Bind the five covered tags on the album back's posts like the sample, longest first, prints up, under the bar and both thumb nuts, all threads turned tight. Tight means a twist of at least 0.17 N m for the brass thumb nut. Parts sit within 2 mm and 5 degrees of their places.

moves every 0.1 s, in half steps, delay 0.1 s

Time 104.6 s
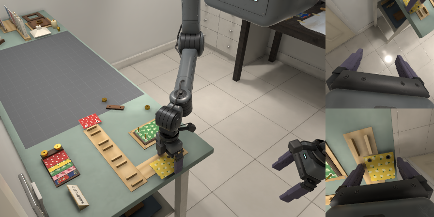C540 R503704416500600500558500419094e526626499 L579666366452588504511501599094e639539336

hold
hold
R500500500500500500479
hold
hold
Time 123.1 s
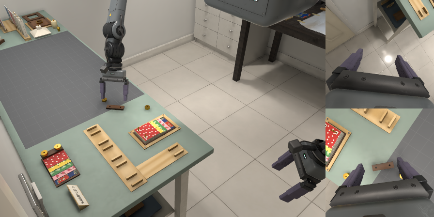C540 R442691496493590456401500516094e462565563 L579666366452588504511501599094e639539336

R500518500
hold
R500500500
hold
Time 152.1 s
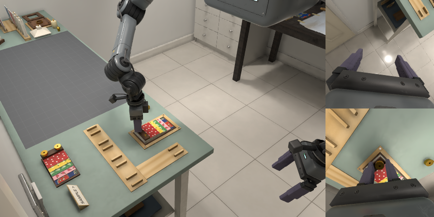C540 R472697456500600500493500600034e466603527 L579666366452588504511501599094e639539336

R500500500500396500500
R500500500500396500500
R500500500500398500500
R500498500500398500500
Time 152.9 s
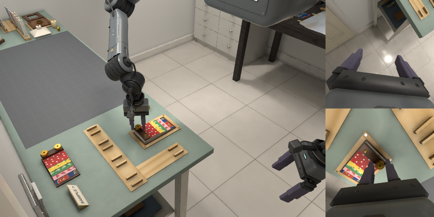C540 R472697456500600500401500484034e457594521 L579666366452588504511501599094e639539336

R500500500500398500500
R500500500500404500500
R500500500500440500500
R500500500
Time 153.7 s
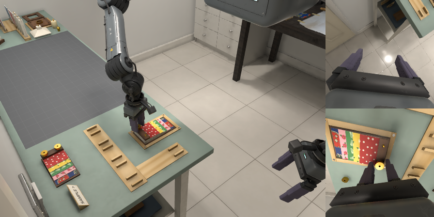C540 R472697456500600500448500415034e452589517 L579666366452588504511501599094e639539336

hold
hold
hold
R500500500500508500500
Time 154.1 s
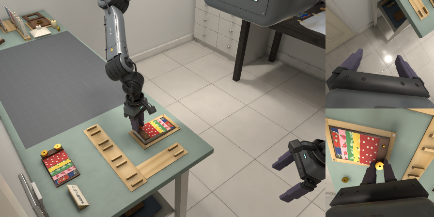C540 R472697456500600500448500415024e452589517 L579666366452588504511501599094e639539336

R500500500500544500500
R500500500500582500500
R500500500500600500500
R500500500500602500500
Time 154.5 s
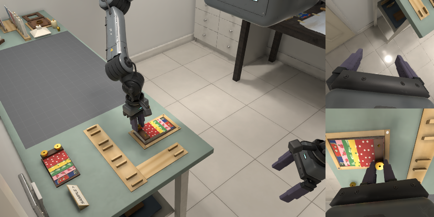C540 R472697456500600500423500436024e454591519 L579666366452588504511501599094e639539336

R500500500500602500500
R500500500500604500500
R500500500500604500500
R500500500500604500500
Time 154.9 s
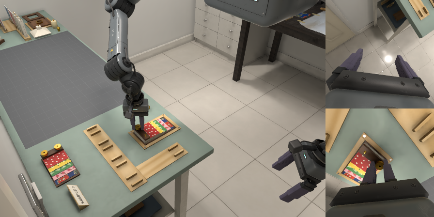C540 R472697456500600500400500509024e458595522 L579666366452588504511501599094e639539336

R500500500500604500500
R500500500500602500500
R502500500500602500500
R502500500500604500500
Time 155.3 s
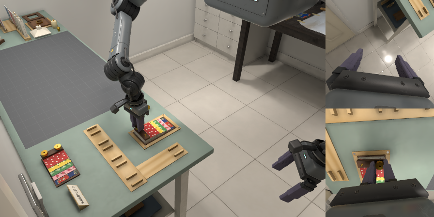C540 R472697456500600500436500577024e462599525 L579666366452588504511501599094e639539336

R500500500500604500500
R500500500502602500500
R500500500502602500500
R500500498500604500500e533526509
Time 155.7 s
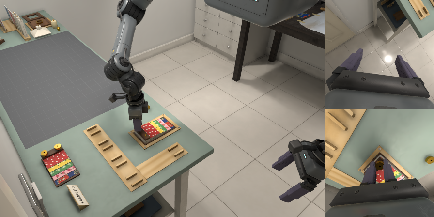C540 R472697456500600500509500600024e468604527 L579666366452588504511501599094e639539336

R500500500500604500500
R500500500500604500500
R500500500500602500500
R500500500500602500500
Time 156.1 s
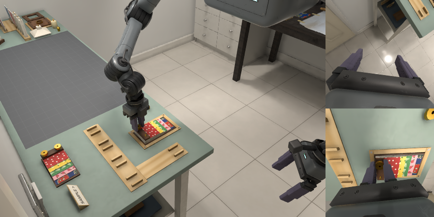C540 R472697456500600500577500564024e475609529 L579666366452588504511501599094e639539336

R500500498500604500500
R500500498502604500500
R500500500502604500500
R500500500500602500500
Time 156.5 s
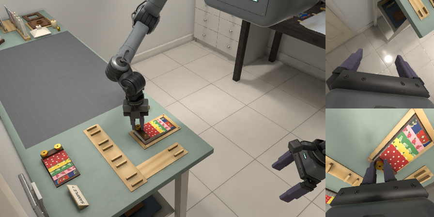C540 R472697456500600500600500491024e483614529 L579666366452588504511501599094e639539336

R500500500500602500500
R500500500500604500500
R500500500500604500500e562524490
R500500500500596500510
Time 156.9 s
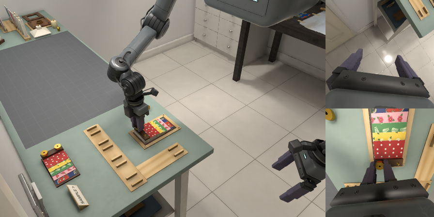C540 R472697456500600500571500430024e493619528 L579666366452588504511501599094e639539336

R502500500500558500500
R500500500500520502500
hold
hold
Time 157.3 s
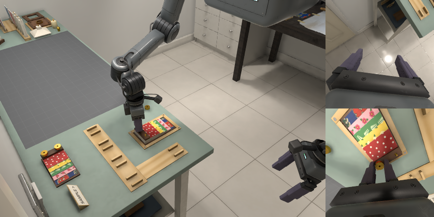C540 R472697456500600500522500403034e502622526 L579666366452588504511501599094e639539336

hold
hold
hold
R500500498500456500500
R500500498500412500500
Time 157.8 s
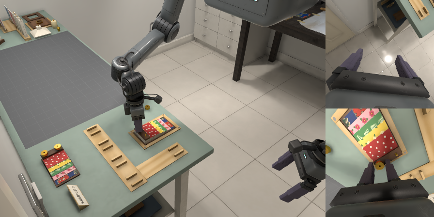C540 R472697456500600500527500404034e502622526 L579666366452588504511501599094e639539336

R496498501500398500500
R500498502500398498500
R502500500500398498500
R500500500500396500500
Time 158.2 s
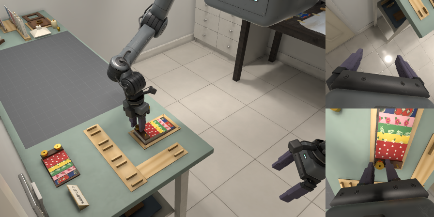C540 R472697456500600500587500450034e490617529 L579666366452588504511501599094e639539336

R500500500500396500500
R500500500500398500500
R500500498500398500500
R500500500500398500500
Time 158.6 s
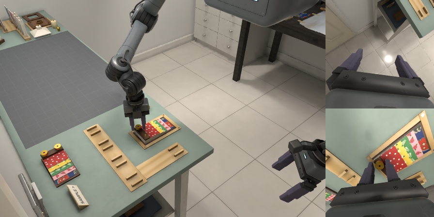C540 R472697456500600500599500516034e480612529 L579666366452588504511501599094e639539336

R500500500500398498500
R500500500500396498500
R500500500500396500500
R500500500500398500500
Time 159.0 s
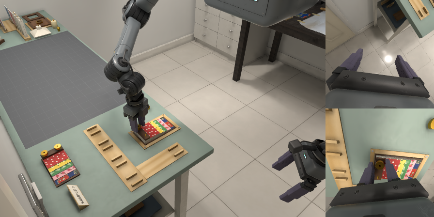C540 R472697456500600500550500587034e472607528 L579666366452588504511501599094e639539336

R500500500500398500500
R498498500500396500500
R500498500500396500500
R500500500500398500500
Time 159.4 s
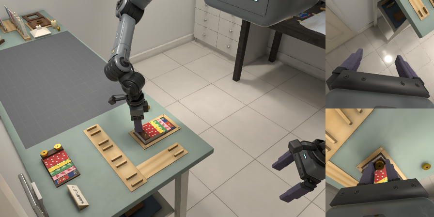C540 R472697456500600500484500599034e466602526 L579666366452588504511501599094e639539336

R500500500500398498500
R500500500500398498500
R500500500500396500500
R502500500500396500500
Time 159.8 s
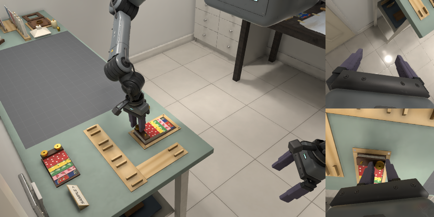C540 R472697456500600500414500550034e461598524 L579666366452588504511501599094e639539336

R500500500500396500500
R500500500500398500500
R500500500500398500500
R500500500500396498500
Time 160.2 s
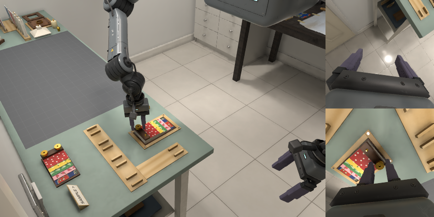C540 R472697456499600500403499474034e456594521 L579666366452588504511501599094e639539336

R500500498500396498500
R500500498500404500500
R500500500500442500500
R500498502500480500500
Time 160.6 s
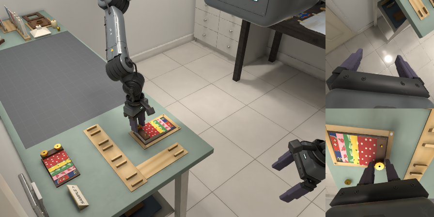C540 R472697456500600500440500420034e453589518 L579666366452588504511501599094e639539336

hold
R500500500500500500480
hold
hold
hold
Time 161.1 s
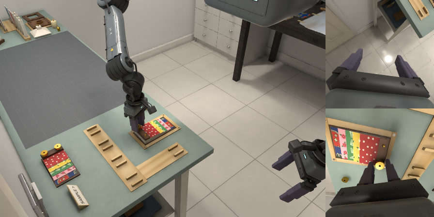C540 R472697456500600500448500415034e452589517 L579666366452588504511501599094e639539336

hold
hold
R500500500500508500500
R500500500500544500500
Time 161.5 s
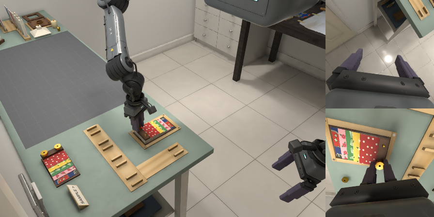C540 R472697456500600500448500415024e452589517 L579666366452588504511501599094e639539336

R500500500500582500500
R500500500500600500500
R500500500500604500500
R500500500500604500500
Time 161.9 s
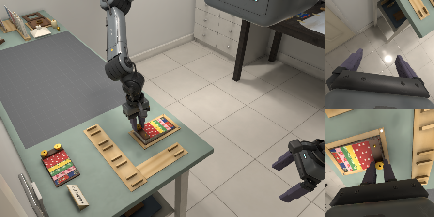C540 R472697456500600500412500452024e455592520 L579666366452588504511501599094e639539336

R500500500500602500500
R500500500500602500500
R502500498500604500500
R502500498500604500500
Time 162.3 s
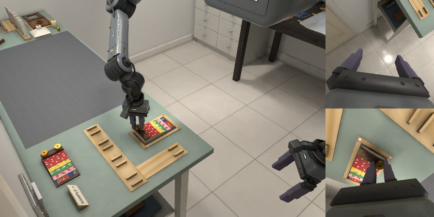C540 R472697456500600500402500518024e459596523 L579666366452588504511501599094e639539336

R500500500500602502500
R500500500500604502500
R500500500500604500500
R500500500500602500500
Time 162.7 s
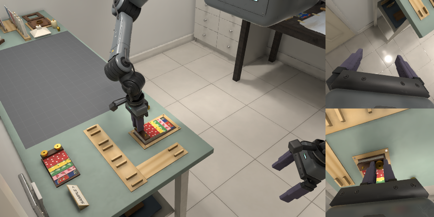C540 R472697456500600500452500588024e464600525 L579666366452588504511501599094e639539336

R500500500500604500500
R500500500500604500500
R500500500500602500500
R500500500500602500500e535526507
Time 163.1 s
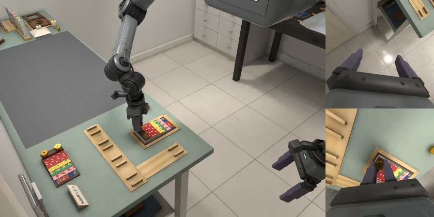C540 R472697456500600500519500598024e469605528 L579666366452588504511501599094e639539336

R500500500500604500500
R502500500500604500500
R500500500500602500500
R500500498500602500500
